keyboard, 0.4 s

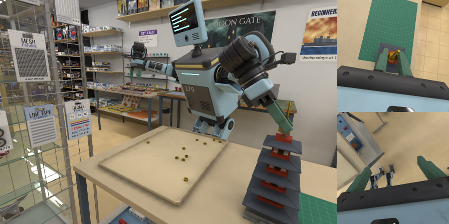R -237 72 1241, -14 98 -11, -58 0 81, 110. L 284 125 388, 52 77 -36, -57 1 -82, 23. Base. Camera 386, 1 25 97, 100 -3 0

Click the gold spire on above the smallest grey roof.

L> d1 f2 s1 x23
